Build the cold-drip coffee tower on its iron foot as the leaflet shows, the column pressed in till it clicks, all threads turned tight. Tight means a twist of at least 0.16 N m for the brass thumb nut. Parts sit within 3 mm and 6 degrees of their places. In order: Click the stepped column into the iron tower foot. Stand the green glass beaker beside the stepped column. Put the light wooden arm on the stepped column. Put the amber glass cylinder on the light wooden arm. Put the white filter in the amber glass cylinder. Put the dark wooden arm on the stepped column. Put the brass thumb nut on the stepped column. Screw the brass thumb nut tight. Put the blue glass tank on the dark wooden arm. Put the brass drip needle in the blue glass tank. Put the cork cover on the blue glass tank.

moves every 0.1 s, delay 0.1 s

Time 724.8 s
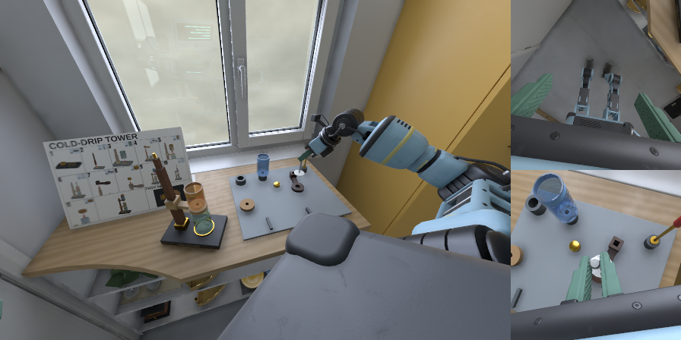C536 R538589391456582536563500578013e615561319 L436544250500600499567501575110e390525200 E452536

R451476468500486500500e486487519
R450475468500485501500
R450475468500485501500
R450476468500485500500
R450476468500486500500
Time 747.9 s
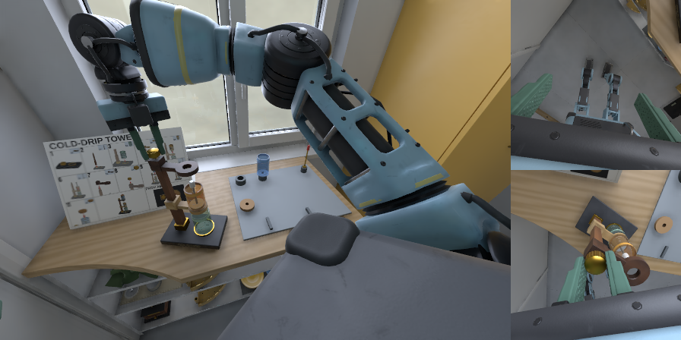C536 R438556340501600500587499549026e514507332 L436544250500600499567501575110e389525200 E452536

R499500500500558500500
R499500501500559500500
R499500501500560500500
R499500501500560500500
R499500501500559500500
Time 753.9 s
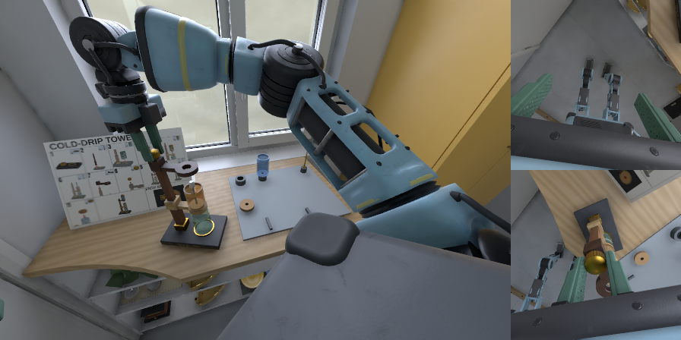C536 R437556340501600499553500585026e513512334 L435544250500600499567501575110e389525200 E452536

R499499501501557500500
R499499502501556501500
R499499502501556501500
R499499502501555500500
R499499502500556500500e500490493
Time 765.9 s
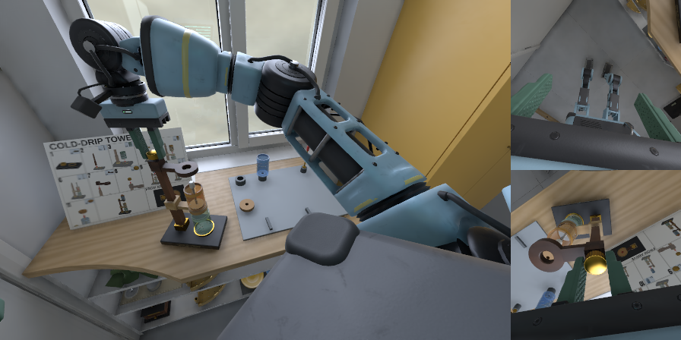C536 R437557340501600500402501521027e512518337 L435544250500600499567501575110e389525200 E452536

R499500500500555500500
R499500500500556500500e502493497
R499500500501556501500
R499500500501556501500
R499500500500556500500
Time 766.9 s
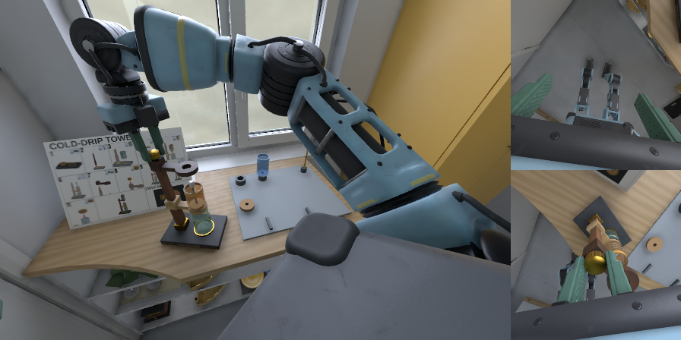C536 R437557340501600500568499573027e513512334 L436544250500600499567501575110e389525200 E452536

R499500501501556500500e501491495
R499500501501555500500
R499500501501556501500
R499500501500556501500
R499500501500555500500
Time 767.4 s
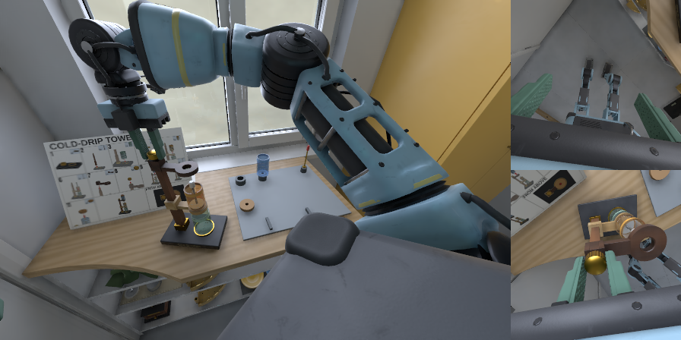C536 R437557340501600500595499467027e513508332 L435544250500600499567501574110e389525200 E452536

R499500501500556500500e499489492
R500500501501557500500
R500500501501556500500
R500499501500544500500
R500499501500521500500
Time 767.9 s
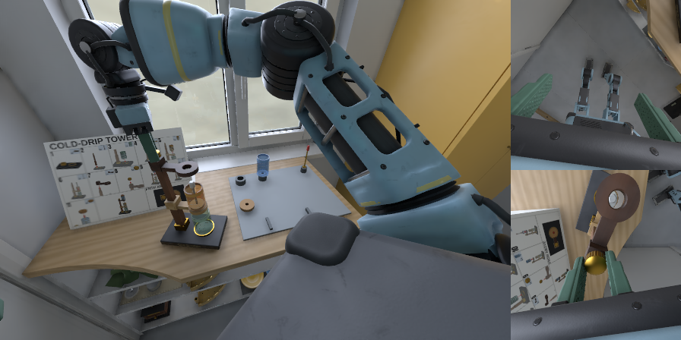C536 R437557340502600500535499406027e513503328 L435544250500600499567501575110e389525200 E452536

hold
hold
R500499501500500500510
R500499501500500500509
hold
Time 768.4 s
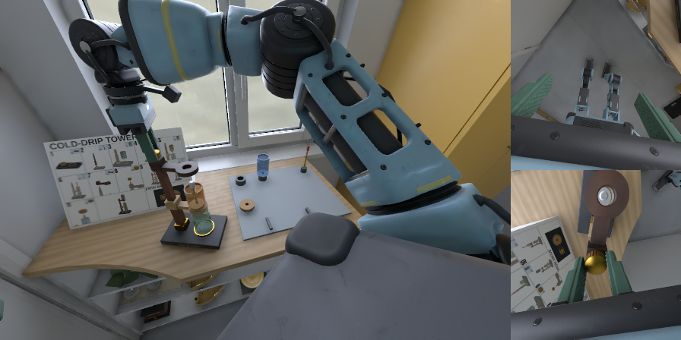C536 R437557340502600500530499405037e513503328 L435544250500600499567501575110e389525200 E452536

hold
R500501499500496500500
R500501499500476500500
R500500500500455500500
R500500501500446500500
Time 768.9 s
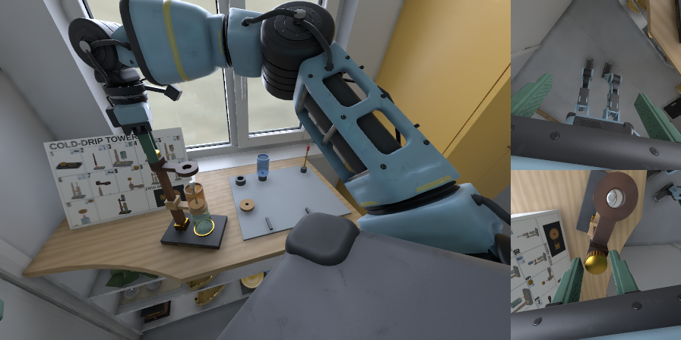C536 R437557340501600500569499427036e513505330 L435544250500600499567501575110e389525200 E452536

R500500500500444500500
R500501500500444500500
R500500500500444500500e500506504
R500500500500444500500
R500500500500444500500
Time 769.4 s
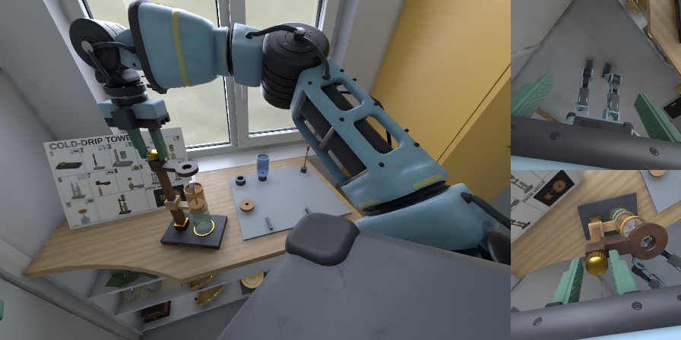C536 R437557340501600500599499514036e513509333 L435544250500600499567501575110e389525200 E452536

R500500500500444499500
R500500500500444499500
R500500500500445500500e500505503
R500501500499444500500
R500500500499444500500
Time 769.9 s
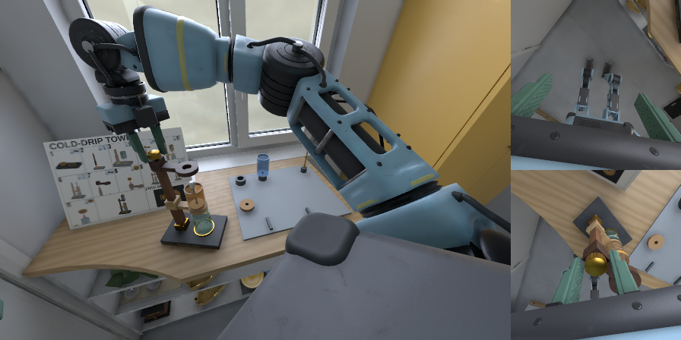C536 R437557340501600500537500593036e513513335 L435544250500600499567501575110e389525200 E452536

R500500500500444500500
R500500500500444500500
R500500500500444500500e499505502
R500500500500444500500
R500500500500444500500
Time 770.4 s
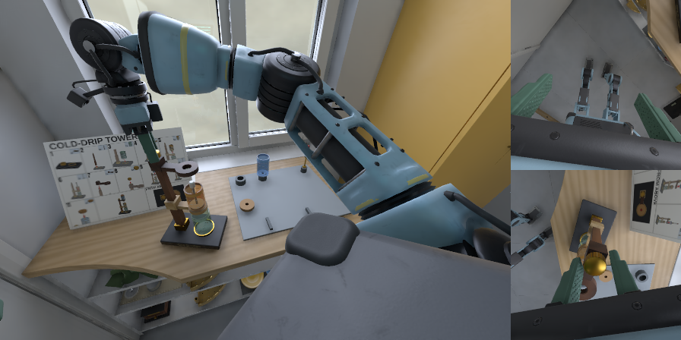C536 R437557340501600500437500578036e513516336 L436544250500600499567501575110e389525200 E452536

R500500500499444499500
R500501500500444499500e499502500
R500500500500444500500
R500499500500444500500
R500500500499444500500
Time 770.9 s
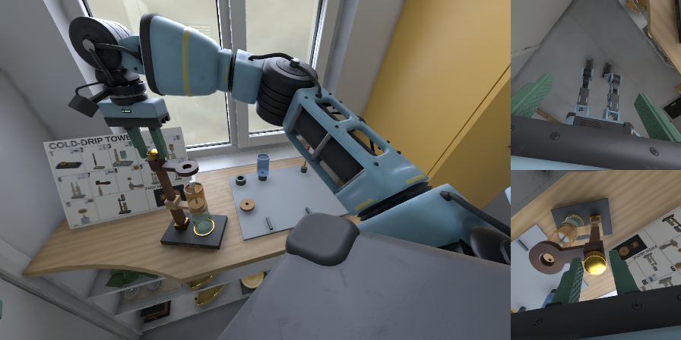C536 R437556340501600500404501473036e512519337 L436544250500600499567501575110e389525200 E452536

R500501500499445500500
R500501500500445500500
R500500500500448500464
R500500499500467499500
hold
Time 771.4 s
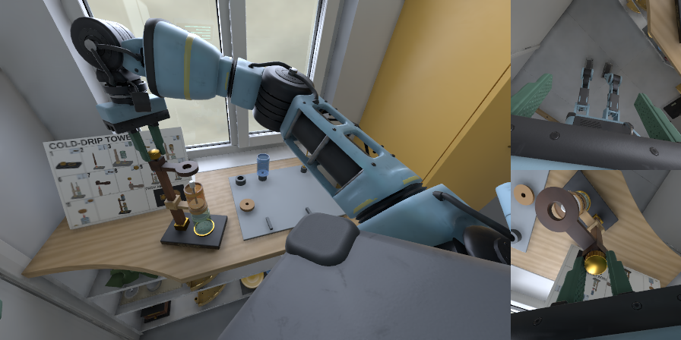C536 R437556340501600500452500412026e511522338 L436544250500600499567501575110e390525200 E452536

hold
R501500500500504500500
R500500500500523500500e502495499
R500500500501545500500
R500500500501554500500
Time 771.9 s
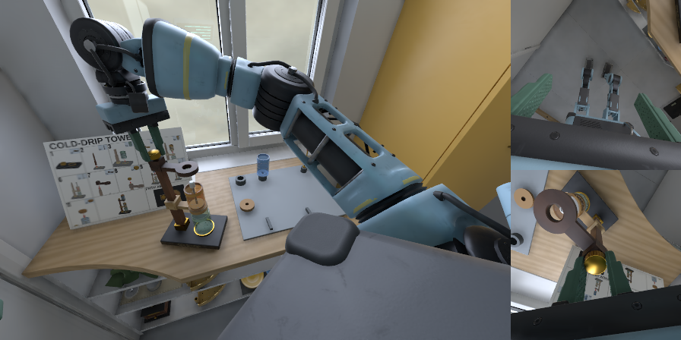C536 R437557340501600500420501440026e511521337 L435544250500600499567501575110e389525200 E452536

R500500500500555500500
R500500500500556500500
R500500500500556500500e502493498
R500500500500556500500
R500500500501556500500
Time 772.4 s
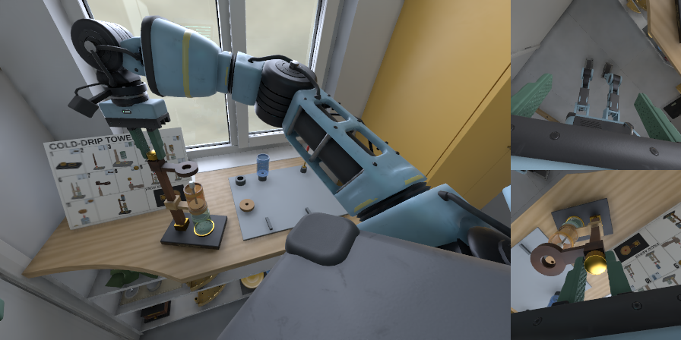C536 R437557340501600500405501530026e512518337 L435544250500600499567501575110e389525200 E452536

R499500500501556500500
R499500500500556500500
R499500500500556500500e502493497
R499500500501555500500
R499500500501556500500
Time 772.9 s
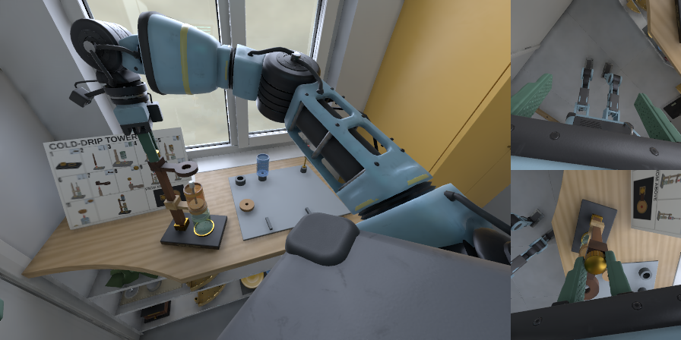C536 R437557340502600500490501599026e512515336 L435544250500600499567501575110e389525200 E452536

R499500500501556500500
R499500501501556501500
R499500501501555501500e501490496
R499500501501556500500
R499500501501556500500
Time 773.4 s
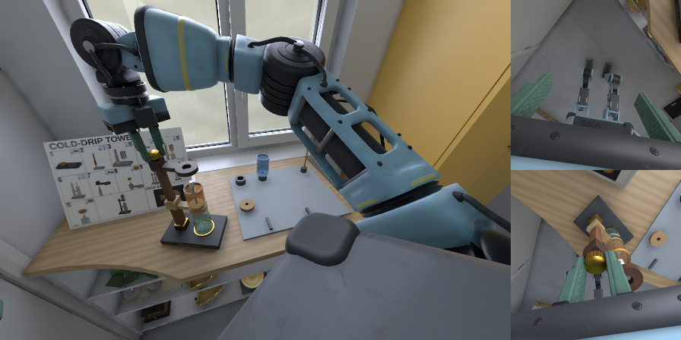C536 R437557340501600500575499567026e513511334 L436544250500600499567501575110e389525200 E452536

R499500501501557500500
R499500501501556500500
R499500501501557500500
R500500500500557500500e500490494
R500499500500556500500
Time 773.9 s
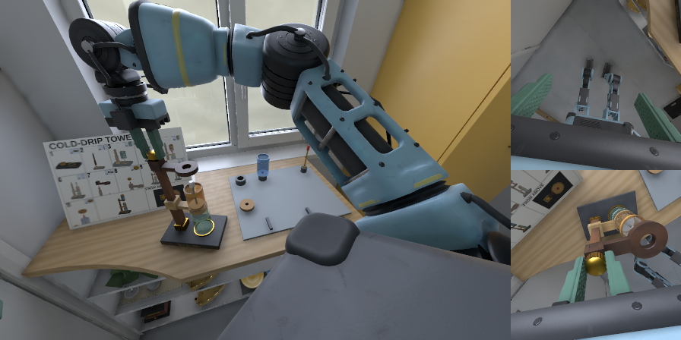C536 R437557340501600500594499467025e513507332 L436544250500600499567501575110e389525200 E452536

R499499500500556500500
R499499500500556500500
R499500500500553500500
R499500501500534500500
R500500501
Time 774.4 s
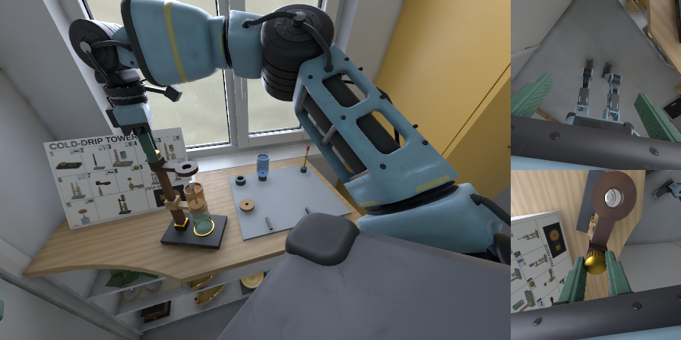C536 R437557340501600500533499405027e513504329 L435544250500600499567501575110e389525200 E452536

hold
hold
hold
R500500501500501500518
hold
hold
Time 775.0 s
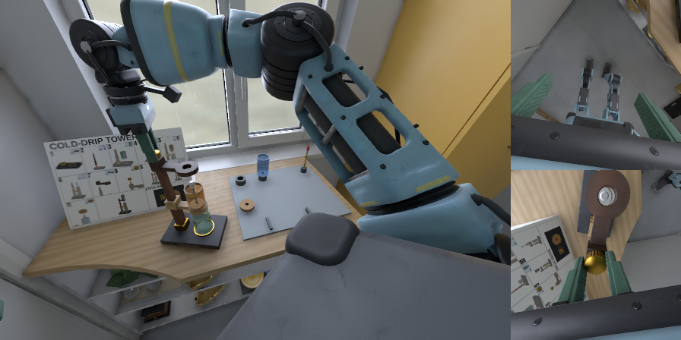C536 R437557340501600500531499405040e513504329 L435544250500600499567501575110e389525200 E452536

hold
R500498500
R502489501
R507483504501497500506
R520492515502484497500e513495503
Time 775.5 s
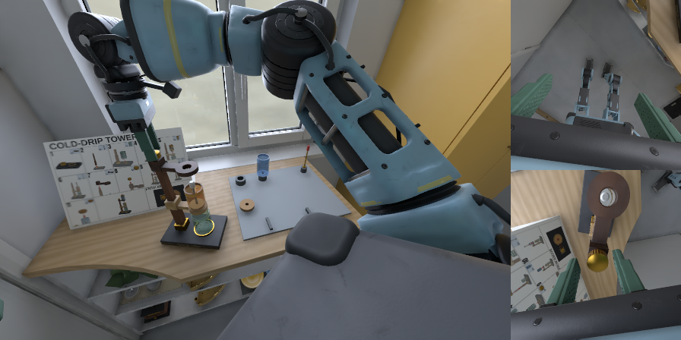C536 R440553342502600501535500406050e514502329 L435544250500600499567501575110e389525200 E452536

R533507527503471494506e521502513
R541518534505464493500e530513524
R544522537506462493506
R545524538507462494500
R544523537508463495505e545520522
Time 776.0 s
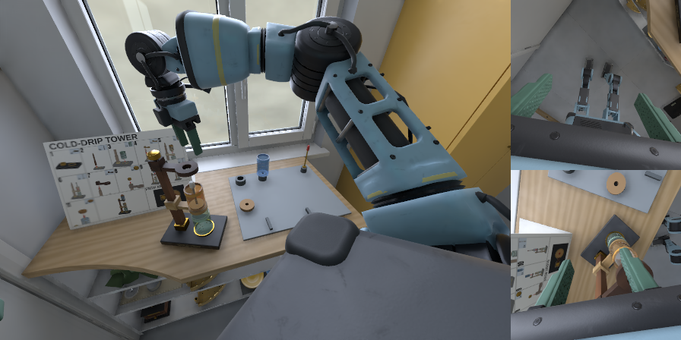C536 R460561359509599513582500443062e531508339 L435544250500600499567501574110e389525200 E452536

R543523537509462496500e549523520
R542523537509463497506e552526516
R542523538509463498500
R541524537509463499506
R540523536509462501500
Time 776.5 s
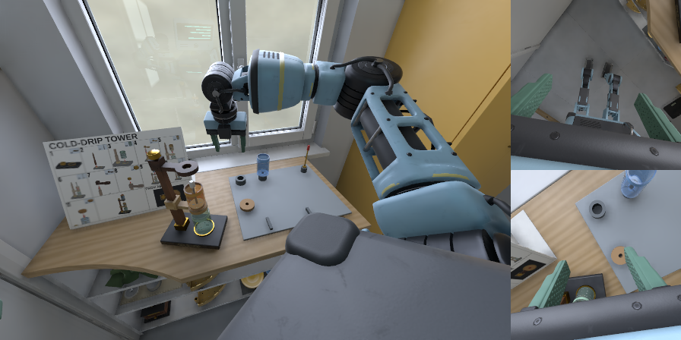C536 R483574379496595532599500511079e561522347 L436544250500600500567501574110e390525200 E452536

R540523535508462502503
R538522534508464503500
R536521532507465504500
R533519528506468505500
R531518526505470505500
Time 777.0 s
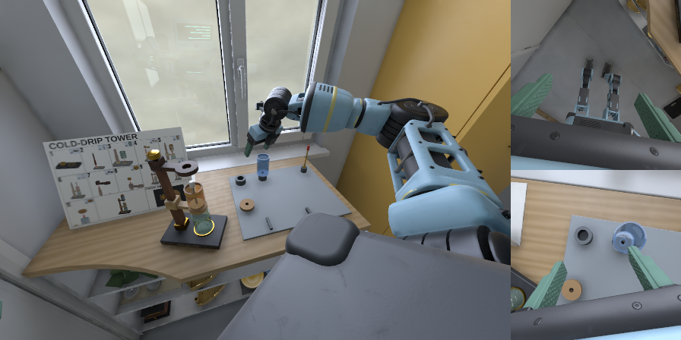C536 R505587398464588530567501575082e589540342 L436544250500600499567501575110e389525200 E452536

R527517524505472505500
R519519519504473505500
R511522515503473505500
R502519510503478504500
R495515506502485503500
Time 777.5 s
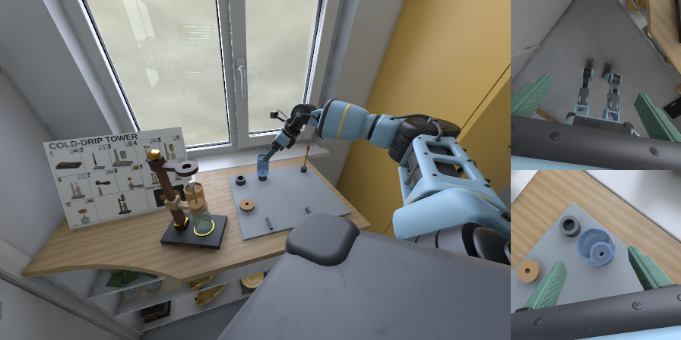C536 R512597407446583514526501596082e592545340 L436544250500600499567501575110e389525200 E452536

R494508502501492502500
hold
R500500500
hold
R500501500
R497506500
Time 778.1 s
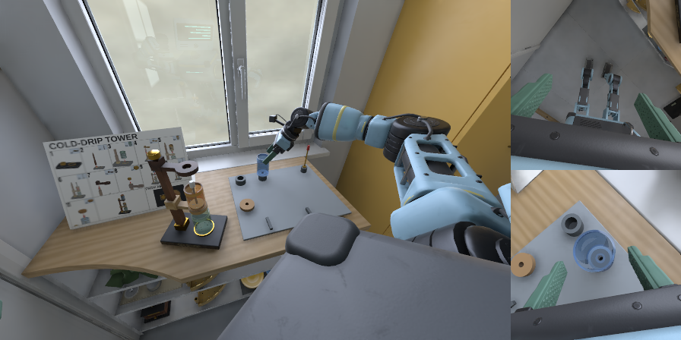C536 R510599407444582512522501598082e590545341 L436544250500600499567501575110e389525200 E452536

R493511501500500500494
R491514503e491497505
R490514503500500500494e489495506
R491512502e490498505
R493510501500500500494
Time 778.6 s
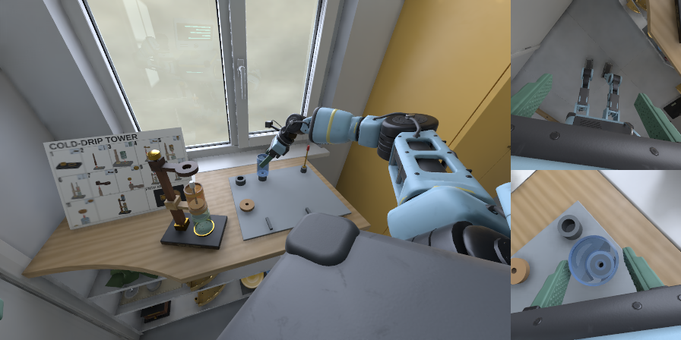C536 R506606408444582512522501598070e586544344 L436544250500600499567501574110e389525200 E452536

R497506501
R499502500500500500494
hold
R500500500500500500494
hold
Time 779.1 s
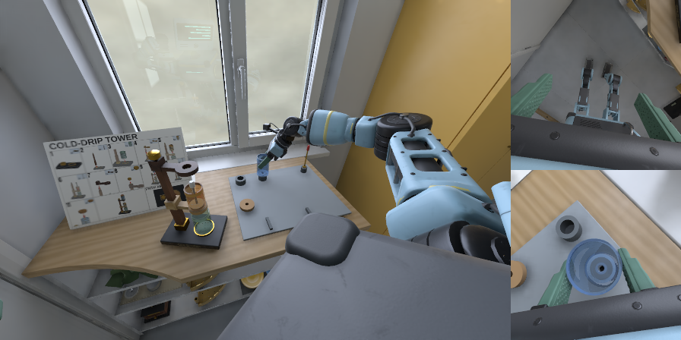C536 R505607408444582512522501598056e585544344 L436544250500600499567501575110e389525200 E452536

R500499500
R500492500
R500481500500500500494
R499472499
R498466497500499500500
